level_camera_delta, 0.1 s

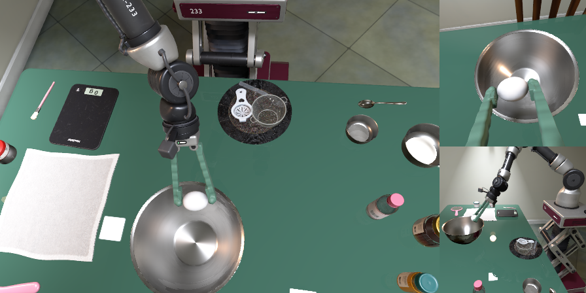R -115 645 158, 4 78 -62, -100 1 -4, 55. Camera 1576, -9 92 39, 100 9 0

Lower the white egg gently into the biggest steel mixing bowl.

R487528459507500500496
